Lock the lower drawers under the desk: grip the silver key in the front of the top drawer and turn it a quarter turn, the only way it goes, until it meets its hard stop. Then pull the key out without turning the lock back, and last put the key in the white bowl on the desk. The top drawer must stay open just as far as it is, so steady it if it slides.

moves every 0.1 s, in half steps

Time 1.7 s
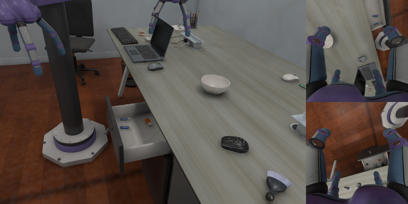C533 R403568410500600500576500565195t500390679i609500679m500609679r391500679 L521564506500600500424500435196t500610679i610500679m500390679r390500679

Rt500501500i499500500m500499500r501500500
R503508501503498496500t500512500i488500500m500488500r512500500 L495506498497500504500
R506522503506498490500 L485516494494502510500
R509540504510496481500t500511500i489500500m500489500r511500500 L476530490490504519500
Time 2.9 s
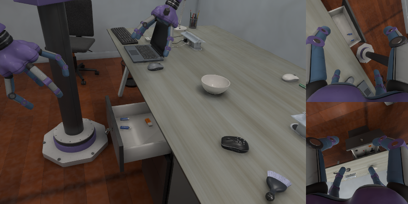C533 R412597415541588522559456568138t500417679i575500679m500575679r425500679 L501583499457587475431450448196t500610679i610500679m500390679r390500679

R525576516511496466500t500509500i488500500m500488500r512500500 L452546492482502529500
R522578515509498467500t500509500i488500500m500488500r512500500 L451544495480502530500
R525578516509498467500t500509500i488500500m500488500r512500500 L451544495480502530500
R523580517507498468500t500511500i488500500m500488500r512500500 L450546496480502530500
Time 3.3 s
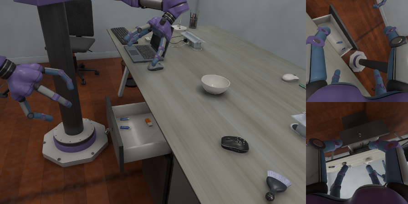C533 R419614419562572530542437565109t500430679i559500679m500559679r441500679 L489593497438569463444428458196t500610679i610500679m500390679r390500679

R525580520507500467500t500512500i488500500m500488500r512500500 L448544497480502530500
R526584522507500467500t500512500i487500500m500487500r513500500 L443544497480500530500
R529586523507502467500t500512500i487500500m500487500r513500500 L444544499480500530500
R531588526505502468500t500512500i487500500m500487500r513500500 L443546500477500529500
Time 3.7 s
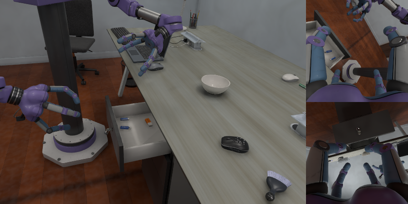C533 R425631424578553534524425562080t500445679i544500679m500544679r456500679 L477601496425549455461413470196t500610679i610500679m500390679r390500679

R530588529503504469500t500512500i494500500m500494500r506500500 L441544501477498529500
R532586533502504467500t500512500i494500500m500494500r506500500 L437544503479498528500
R530586534502506467500t500512500 L437544503479496528500
R532586537501508469500t500503499i493500498m500493498r507500498 L436544504479496528500
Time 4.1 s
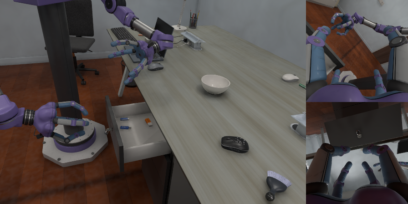C533 R432648430589532532507420560058t500459679i537500679m500537679r463500679 L463610496419525447480403484196t500610679i610500679m500390679r390500679

R531586540500510470500t500512495i479500491m500479491r521500491 L432544506479494528500
R531578540497512474500t500504499i494500498m500494498r506500498 L434540505480494525500
R528570537497512479500t500513496i487500494m500487494r513500494 L439538506480494522500
R521554529497510486500t500498503i512500505m500512505r488500505 L450530505485494518500
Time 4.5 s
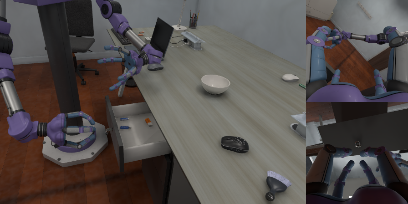C533 R439663438596515525496420560036t500468676i524500674m500524674r476500674 L450617497419503442497400499196t500610679i610500679m500390679r390500679

R515540523498510492500 L463524504490496515500
R508524514498506497500 L477514504
Rt500498501 L494504501497498504500
hold
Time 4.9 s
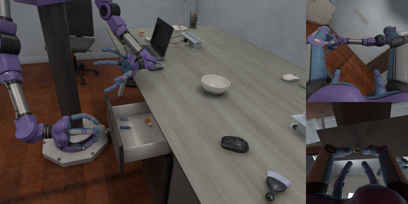C533 R440667441597512522496421561052t500464679i536500679m500536679r464500679 L446619498420497440503400502196t500610679i610500679m500390679r390500679

L500500500500500500500
hold
hold
R515502506500502500500t500501499i498500499m500498499r502500499 L499504498503500496500
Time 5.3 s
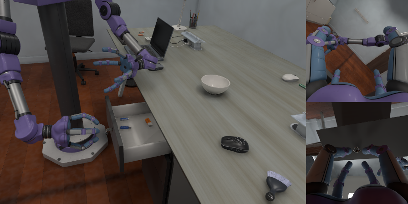C533 R440667441597512522496421562053t500464679i536500679m500536679r464500679 L446619498420496440503400502196t500610679i610500679m500390679r390500679

R531504510t500505498i493500497m500493497r507500497 L498510497504500495500
R544504512501502502500t500501500i499500500m500499500r501500500 L498516497504500495500
R544504512t500504499i494500498m500494498r506500498 L498516497504500495500
R540502514t500508497i488500495m500488495r512500495 L498514497504500495500
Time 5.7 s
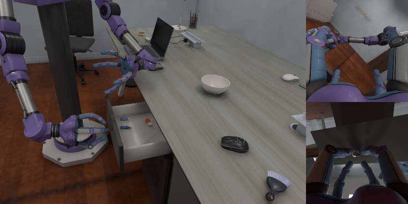C533 R449668443597513521497421561045t500467678i532500677m500532677r468500677 L446623497420501440499400499196t500610679i610500679m500390679r390500679

R534500511t500499501i501500501m500501501r499500501 L498512497503500494500
R524502507 L501510497
R516500505m500509504
R506502503 L502502499502500499500
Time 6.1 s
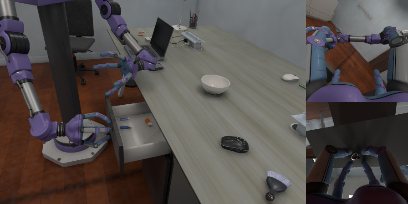C533 R454668445597513521497421561048t500466679i533500679m500533679r467500679 L446624497420504440497400498196t500610679i610500679m500390679r390500679

R503500501
Ri501500500r499500500
Rt500506500i495500500m500496500r505500500 L500502500
Ri495500500r505500500
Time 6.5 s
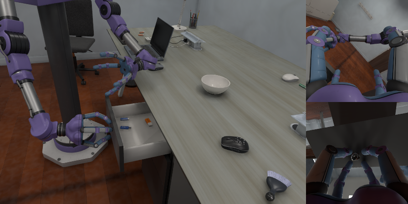C533 R454668445597513521497421561044t500468679i532500679m500532678r468500679 L446625497420505441496400497196t500610679i610500679m500390679r390500679

L500500500
R500500500t500506500i495500500m500496501r505500500
Rt500505500i495500500m500496501r505500500
Rt500505500i495500500m500496500r505500500
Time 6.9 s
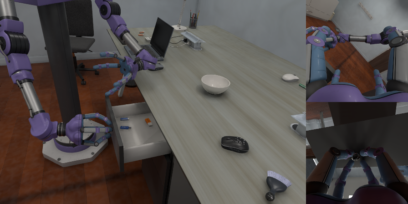C533 R454668445597513521497421561032t500475679i526500679m500527679r474500679 L446625497420505441496400497196t500610679i610500679m500390679r390500679

Rt500506500i495500500m500494500r505500500
Rt500506500i495500500m500494500r505500500
Rt500506500i495500500m500495500r505500500
Rt500506500i494500500m500494500r505500500
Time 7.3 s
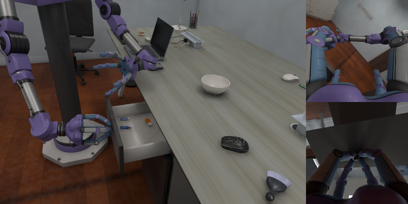C533 R454668445597513521498421561021t500480680i522500679m500522679r479500679 L446625497420505441496400497196t500610679i610500679m500390679r390500679

Rt500500499i500500499m500494500r505500500
Rm500494500r506500500
Ri501499499m500494500r506500500
Rm500494500r506500500
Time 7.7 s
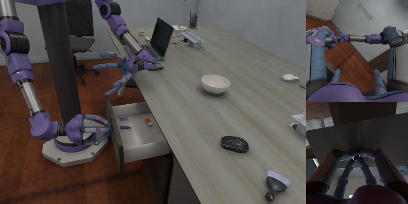C533 R454668445597513521497421561015t500480679i523501679m500515680r485500680 L446625497420505441496400497196t500610679i610500679m500390679r390500679

Rm500494499r500500499
Rm500493499
Rt500505498i491500496m500490495r511500495
Rt500516490i475500485m500476483r528500483
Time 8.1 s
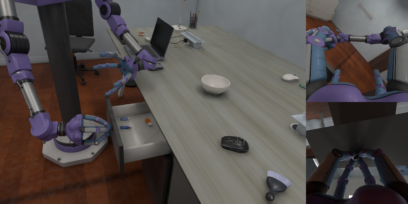C533 R454668445597513521497421561009t500481678i521501679m500510679r486501679 L446625497420505441496400497196t500610679i610500679m500390679r390500679

Rt500526483i462499473m500464469r541499470
Rt500527481i462497471m499461465r541499466
Ri467494475m498463468
Ri472489479r538501468
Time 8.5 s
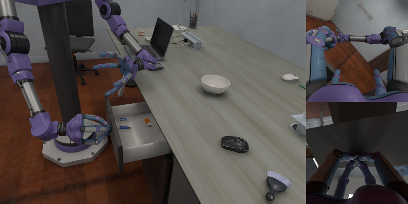C533 R454667445597512521496421561002t500485676i512508674m502507677r491499677 L446625497420505441496400497196t500610679i610500679m500390679r390500679

Rt500524483i470492476
Rt500524484
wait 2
R501508497513502507500
R503508498532506512500
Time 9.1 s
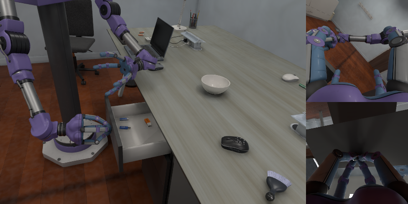C533 R454667445597511521497419558002t500486676i512508674m502507677r491499677 L446625497420505441496400497196t500610679i610500679m500390679r390500679

R504508500560508517500t500523484
R502508499583512522500
R503508501596514524500
R501508502599512525500
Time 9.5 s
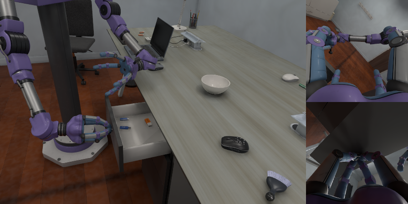C533 R455667445597512520510401508001t500486675i513507674m502507676r491501677 L446625497420505441496400497196t500610679i610500679m500390679r390500679

R500510504599512525500
R500510504599512525500
R499508507591510523500
R499508507579508518500t500521485
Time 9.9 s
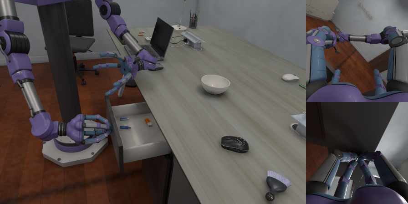C533 R455668444597513520523421444000t500487675i514506675m503507676r492502676 L446625497420505441496400497196t500610679i610500679m500390679r390500679

R500506509561508514500
R500506509545506511500
R499504510534504508500t500520486
R500504509529502507500
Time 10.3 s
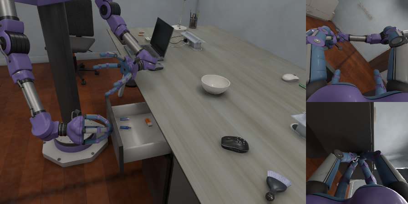C533 R455668444597514520524446419000t500488674i515505675m504506676r492504676 L446625497420505441496400497196t500610679i610500679m500390679r390500679

R499504507523500503500
R499504507515500503500i466495474
R498504508510500501500
R498502508508500502500
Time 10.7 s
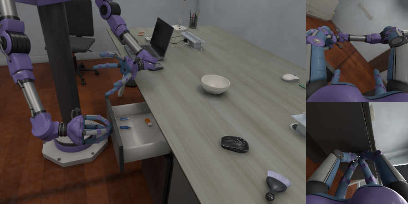C533 R455668444597513520524456413000t500488674i515504675m505506676r492505676 L446625497420505441496400497196t500610679i610500679m500390679r390500679

R498502508508500502500
R498502508508500502500
hold
hold
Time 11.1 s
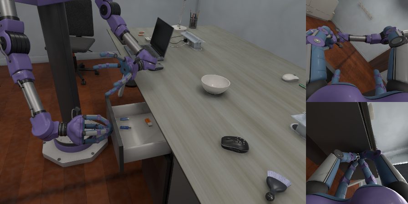C533 R455668444597514520524460412000t500488674i515504675m505506676r492506676 L446625497420505441496400497196t500610679i610500679m500390679r390500679

R498502508518500504500
R499502507533502507500
R499502507546504509500
R500502509552506512500
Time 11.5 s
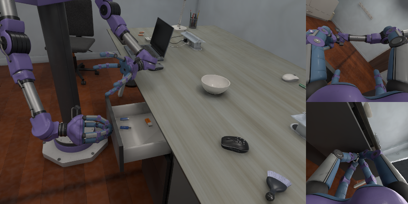C533 R455668444597514520523478405000t500488674i516502676m505506676r492506676 L446625497420505441496400497196t500610679i610500679m500390679r390500679

R500502509554506511500
R500500509552506510500
R499500507542504509500t500520485
R499500507533504507500
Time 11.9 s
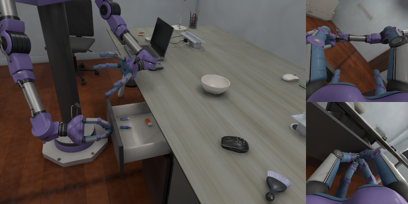C533 R455668444597514521519513403000t500488674i517502676m505506676r492508676 L446625497420505441496400497196t500610679i610500679m500390679r390500679

R501500506531504506500
R501498506530504504500
R501498506520502503500
hold
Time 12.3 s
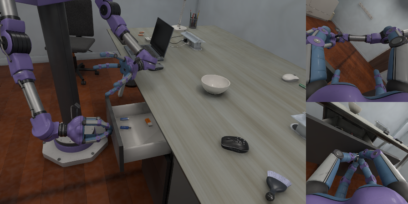C533 R455669444597514521516531406000t500488674i517501676m505506676r493509676 L446625497420505441496400497196t500610679i610500679m500390679r390500679

R501498506r536491470
hold
hold
R501498506510500501500 L499504503498498501500
R501498506520502503500 L499510503498494501500
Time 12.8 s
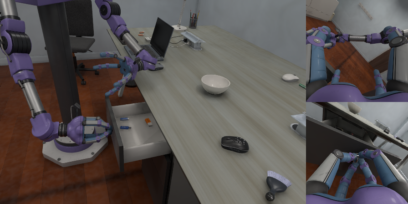C533 R455669444597514521515533407000t500488674i517500676m506506676r493509676 L446625497420504440497400497196t500610679i610500679m500390679r390500679

R500500504524502505500 L499512503497494504500
R502500503521502504500t500520486 L499510503497494504500
R502498503517502502500 L501508502
R502498503513502502500 L499508503498496501500
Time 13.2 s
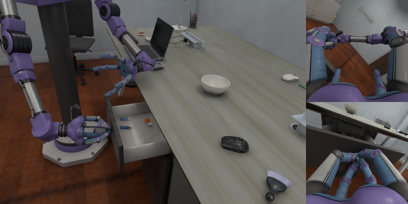C533 R455669445597514521513547413000t500488674i517499676m506506676r493509676 L446627497422502437498400499196t500610679i610500679m500394680r390500679

Lm500495498
R502498503504502500500 Lm501494498
Lm500492497
Lm501491497
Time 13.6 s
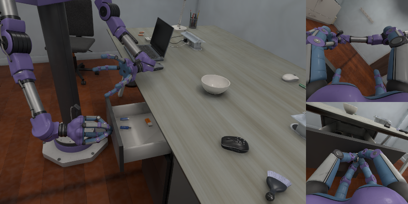C533 R455669445597514521512549413000t500488674i517499676m506506676r493510675 L446627497423502436499400499195t500610679i610500679m500395681r390500679

R502498503502500499500 Lm501490496
Lm501489496
Lm501488495
Lm501487495
R502498503504500500500 L498506501502500499500m501486495
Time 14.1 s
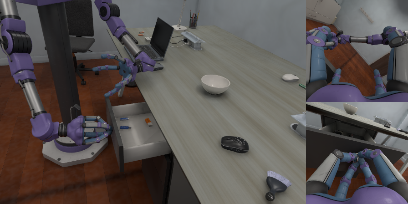C533 R455669445597514521512549414000t500488674i517499676m506506676r493510675 L446627497423502436499400499195t500610679i610500679m499395680r390500679

R501498502513502502500 L497512502m501485494
R501498502518502504500 L497518504501498497500
R501500502518504504500 L496520505503498496500m502481492
R503498501513502502500 L496520505m503477491
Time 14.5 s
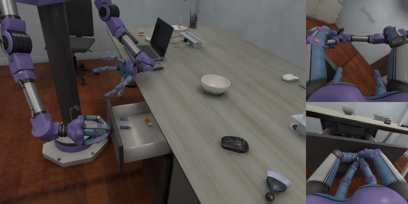C533 R455669445597514521510557419000t500488674i517498676m507506676r494510675 L446629497424504435497400497187t500610679i610500679m499404683r390500679

R503498501507502501500 L495516503m502472489
L496514505m503468487
Lm504464485
Lm504461483
Lm504458481
Lm504455479
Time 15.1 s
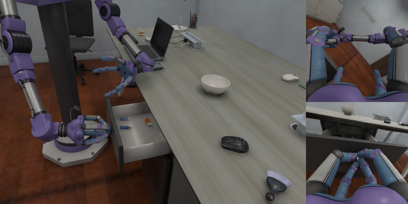C533 R455669445597514521509559419000t500488674i517498676m507506676r494510675 L446630497424504435497400497185t500610679i610500679m498406684r390500679

R503498501499500498500 Lm504453477
R503500501488498495500 Lm505451475
R503502501476498493500 Lm505449473
R500504500468496493500 L494514506m505447471
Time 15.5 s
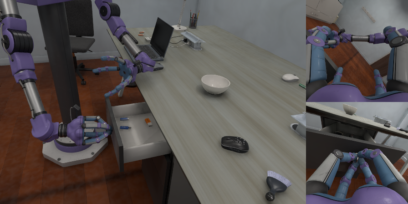C533 R455669444597513521512548413000t500488675i517498676m506505676r494509676 L446629497424504435497400497187t500610679i610500679m498404683r390500679

R497504499468496493500t500521485 Lm505445469
R492504498479498496500 L494516506501500497500m506444468
R486504496
R478504494
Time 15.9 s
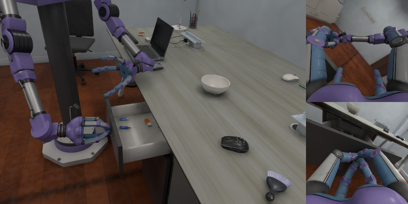C533 R454669444597513521515537408000t500488675i517498676m506504675r493508676 L445629496424504435498400497188t500610679i610500679m498402684r390500679

R473504492
R470504492 Lm507446467
R472504491m493467471
R478504494 Lm507448468
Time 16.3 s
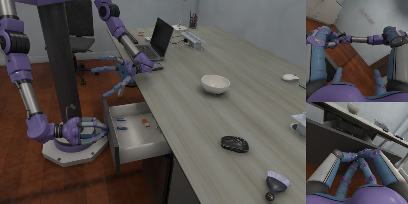C533 R451669443597513521515537408000t500488675i517498676m507504675r494508676 L444629496424501435500400499189t500610679i610500679m499401683r390500679

R484504495
R486504496
hold
hold
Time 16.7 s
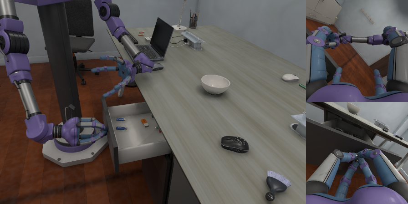C533 R450669443597513521515537408000t500488675i517499676m507503675r494508675 L445629496424501435500400499190t500610679i610500679m502400683r390500679

hold
hold
Lm502448469
R495504498
Lm501448468
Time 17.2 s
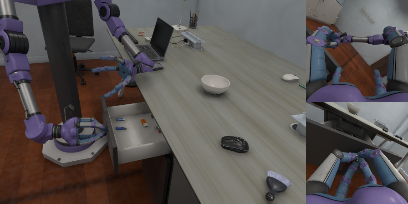C533 R449669442597513521515537408000t500488675i517498676m507503675r494508675 L445629496424502435499400498191t500610679i610500679m503400682r390500679

hold
hold
Lm500448469
Lm498504503
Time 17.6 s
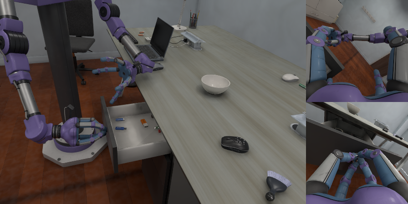C533 R449669442597513521515537408000t500488675i517498676m507503675r494508675 L445631498424504435497400497196t500610679i610500679m503353655r390500679

L503500498505498502500m497531520
L508502498516496512500m497536522
L511504499524494519500m498524513
L512504498528494521500m499512505
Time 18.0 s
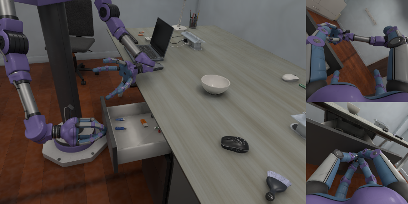C533 R449669442597513521515537408000t500488675i517498676m507503675r494508675 L447632497425506434506401485196t500610679i610500679m500387677r390500679

R498504501 L512504500530494520500m500505502
R503504501 L513504499528494521500m500502501
R506502503 L510506494525490520500
R515502506 L512510484525488520500
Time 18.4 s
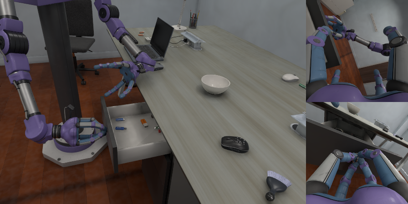C533 R449669443597513521515537408000t500488675i516499676m507503675r494508675 L450633496428508431522409466196t500610679i610500679m500390679r390500679

R520502507 L509516479525486520500
R523502508 L511518475524484519500
R523502508499502503500 L511520478524484519500
R520502507 L511520478522484520500
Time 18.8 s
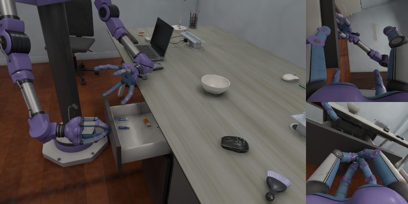C533 R453669444597514521515537408000t500488675i516499676m507503675r494509675 L452636491435511425539420454196t500610679i610500679m500390679r390500679

R517502506 L514516481518484515500
R514502504 L512510484508488507500
R509502504 L511502487500490500500
L513500486495490498500
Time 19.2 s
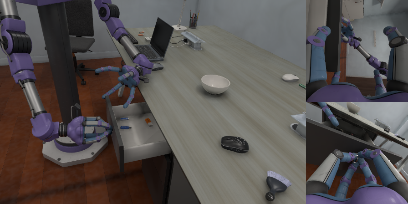C533 R455669445597514521514537408000t500488675i516499676m507503675r494509675 L454638488441511420547425454196t500610679i610500679m500390679r390500679

L510500490495490498500
L510498490
L507498492497494499500m504504502
Lm505506502
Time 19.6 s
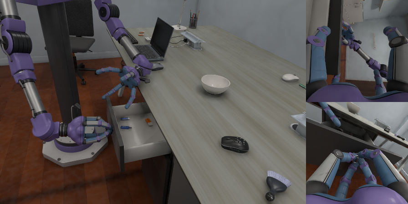C533 R456669445597514521514537408000t500488675i516499676m507503675r494509675 L456638487444510418550425457196t500610679i610500679m495384676r390500679

L503498496m506509504
Lm507510504
Lm508511505
Lm508513505
L504494495493498495500m509514505
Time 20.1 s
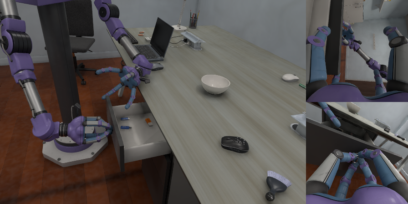C533 R456669445597514521514537408000t500488675i516499676m507503675r494509675 L456638487444510418550425456196t500610679i610500679m495385676r390500679

L508492493489496492500m510515505
L510492490488496491500m511516506
R500502500 L510490490490496490500m512518507
L510490490491496491500m517519507
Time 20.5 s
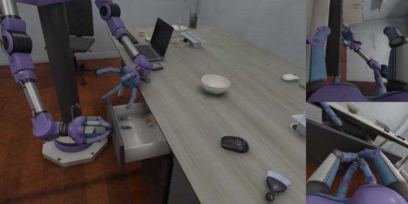C533 R456669445597514521514537408000t500488675i516499676m507503675r494509675 L457638486445510417549423458196t500610679i610500679m491382675r390500679

Lm519522508
Lm520524508
L504490491489496492500m522525508
Lm523527508
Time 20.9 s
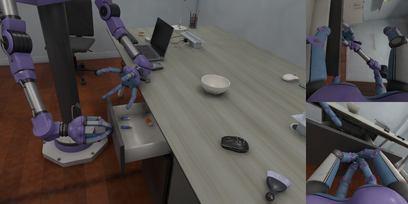C533 R456669445597514521514537408000t500488675i516499676m507503675r494509675 L457638486445510417549424458196t500610679i610500679m492383675r390500679

Lm524528509
Lm525529508
Lm526530508
R492502498 Lm523531509
R489502497 Lm524532509
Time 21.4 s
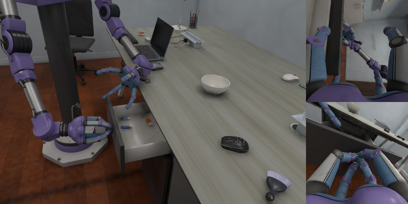C533 R456669445597514521514537408000t500488675i516499676m507503675r494509675 L457639486445511417550425457196t500610679i610500679m494385676r390500679

R481502495 Lm525533508
R475502491 Lm526534508
R467502491 L510486490m527534508
R464502488 Lm528536508
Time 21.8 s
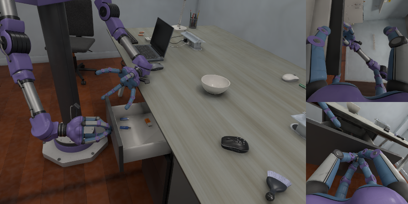C533 R454669444597514520514537408000t500488674i516499676m507503675r494509675 L456639486445510417551425457196t500610679i610500679m493385677r390500679

R461502487 Lm529537508
R477500492t500518487i467501475m493470474r533491473 Lm530537507
R486500496t500513491i473502482m493477481r526491480 Lm526535506
R491500496t500512492i475501484m493478483r524491482 L502486487m522531504
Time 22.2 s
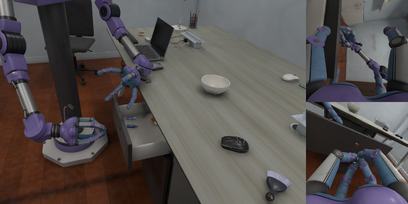C533 R448669442597514520514537408000t500488674i516498676m507503674r494508675 L458639487445511417549424457193t500610679i610500679m510397680r390500679

R494500497 Lm519525503
Lm510514501
Lm501499500
R500500500 Lm495489500
